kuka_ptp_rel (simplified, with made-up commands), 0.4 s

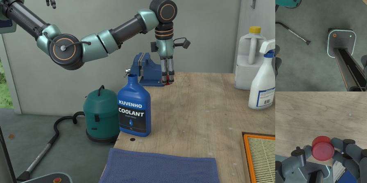R joints 35 38 77 -142 109 -75, 557 -481 175, 9 7 -99, -37 -92 -10, 28, tips 0 -21 144, 12 23 146, -12 23 146. L joints 13 121 139 -59 77 -48, 315 326 367, 0 0 -100, 0 -100 0, 126, tips 0 75 145, 12 -74 147, -12 -74 147. Torso joints 824. Camera 115 -1239 527, 36 83 -42, 91 -42 -4

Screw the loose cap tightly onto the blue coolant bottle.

R: PTP_REL {A1 -5.89, A2 12.28, A3 10.31, A4 12.91, A5 1.33, A6 -27.65}
R: GRIP(13.0)
L: PTP_REL {A1 -0.08, A2 -0.04, A3 -0.08, A4 -0.05, A5 0.01, A6 -0.05}
